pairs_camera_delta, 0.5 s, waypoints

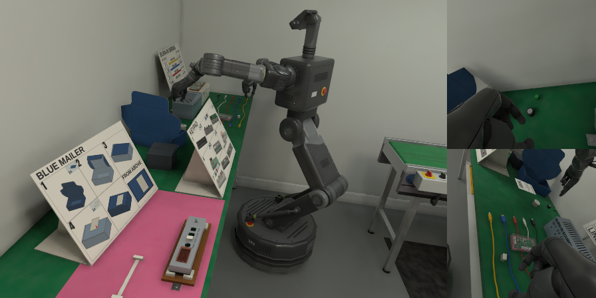R 165 -339 2074, -8 89 44, -76 23 -61, 18, tips 15 24 124, 15 70 125, 7 44 74, -10 40 66, -22 39 59. L -255 -277 1810, -17 81 56, 92 -7 38, 13, tips 15 -26 124, 16 -65 125, 6 -43 74, -10 -40 65, -21 -39 59. Base. Camera 726, 8 -89 -44

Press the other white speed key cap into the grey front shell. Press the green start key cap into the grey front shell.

R: position x=-63 y=+94 z=-25 rotation rx=+1.6 ry=-17.6 rz=-8.9 grip=+1 thumb thumb_x=+0 thumb_y=+0 thumb_z=+0 index index_x=+0 index_y=+0 index_z=+0 middle middle_x=+0 middle_y=+0 middle_z=+0 ring ring_x=+0 ring_y=+0 ring_z=+0 little little_x=+0 little_y=+0 little_z=+0 | L: position x=-146 y=+91 z=+21 rotation rx=+5.9 ry=-20.4 rz=-9.8 grip=+3 thumb thumb_x=+0 thumb_y=+2 thumb_z=+1 index index_x=-1 index_y=-4 index_z=+1 middle middle_x=+0 middle_y=+0 middle_z=+0 ring ring_x=+0 ring_y=+0 ring_z=+0 little little_x=+0 little_y=+0 little_z=+0 | base forward=+0 left=+0 turn_left=+0.0
